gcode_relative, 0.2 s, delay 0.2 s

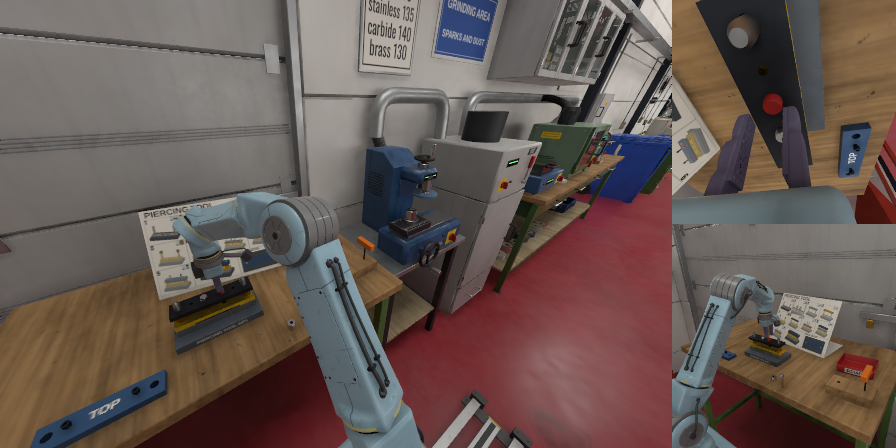R 589 145 132, 1 0 -100, -100 0 -1, 27. Base. Camera 15 134 585, 73 -49 -48, -56 -83 0

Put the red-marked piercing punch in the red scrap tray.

G91 G1 X0.7 Y0.2 Z-3.5
